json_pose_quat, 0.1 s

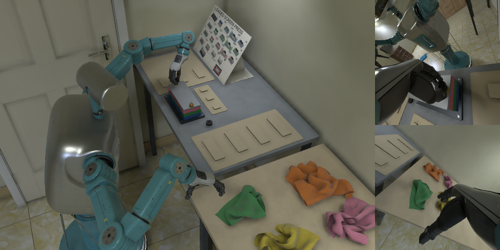R 474 -370 194, 0 0 -100, 100 0 0, 96, tips 15 -12 123, 21 106 124, 4 106 125. L 516 437 113, 0 0 -100, 62 78 0, 25, tips 15 -27 124, 24 -67 125, 6 -66 125. Base. Camera 273 -1202 1318, 13 72 -68, 98 -20 -2
{"right": {"position": [0.474, -0.370, 0.194], "rotation": [0.000, 0.707, 0.707, 0.000], "gripper": 0.096, "thumb": [0.015, -0.012, 0.123], "index": [0.021, 0.106, 0.124], "middle": [0.004, 0.106, 0.125]}, "left": {"position": [0.516, 0.437, 0.113], "rotation": [0.002, -0.329, -0.944, 0.000], "gripper": 0.025, "thumb": [0.015, -0.027, 0.124], "index": [0.024, -0.067, 0.125], "middle": [0.006, -0.066, 0.125]}, "base": [0.000, 0.000, 0.000]}

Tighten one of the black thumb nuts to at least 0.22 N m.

{"left": {"position": [0.514, 0.438, 0.113], "rotation": [0.002, -0.318, -0.948, 0.000], "gripper": 0.011, "thumb": [0.016, -0.032, 0.123], "index": [0.024, -0.063, 0.125], "middle": [0.006, -0.064, 0.125]}}
